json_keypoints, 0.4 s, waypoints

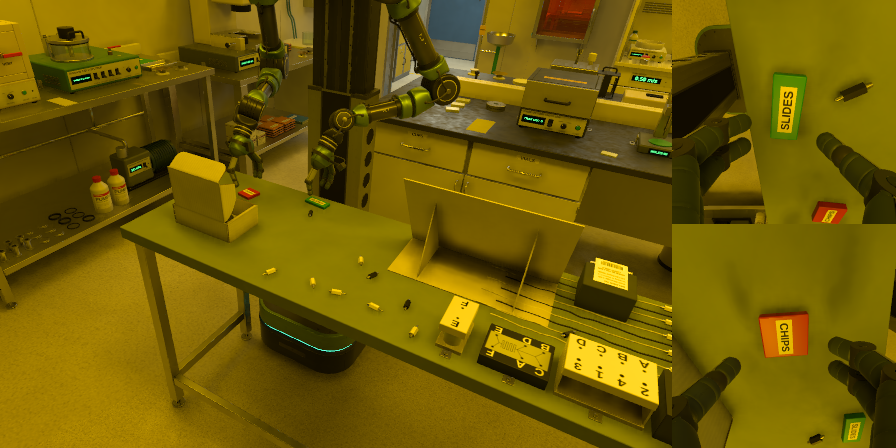R 303 -134 916, 2 16 -99, -99 16 0, 78, tips 0 -48 146, 12 47 147, -12 47 147. L 221 102 914, -2 -16 -99, 99 -13 0, 58, tips 0 38 145, 12 -37 147, -12 -37 146. Base. Camera 1392 811 1608, -75 -41 -52, -50 87 4
{"right": {"points": [299.8, -152.7, 1034.2, 350.8, -141.7, 915.6, 254.3, -126.4, 915.7], "thumb": [0.0, -47.8, 145.7], "index": [11.5, 46.7, 146.9], "middle": [-11.5, 47.1, 146.8]}, "left": {"points": [223.9, 121.1, 1033.0, 259.9, 97.5, 914.4, 183.0, 107.3, 914.5], "thumb": [0.0, 37.9, 145.4], "index": [11.5, -36.7, 146.8], "middle": [-11.5, -36.7, 146.4]}, "base": [0.0, 0.0, 0.000]}

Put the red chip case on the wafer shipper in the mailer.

{"right": {"points": [300.6, -148.9, 984.0, 351.7, -138.9, 865.4, 255.8, -121.6, 865.6], "thumb": [0.0, -47.9, 145.9], "index": [11.5, 47.1, 147.2], "middle": [-11.5, 47.7, 146.8]}, "left": {"points": [225.0, 120.4, 983.9, 261.4, 96.9, 865.5, 184.2, 106.1, 865.4], "thumb": [0.0, 38.5, 145.4], "index": [11.5, -37.1, 147.2], "middle": [-11.5, -36.5, 146.7]}, "base": [-0.1, 0.1, 0.000]}
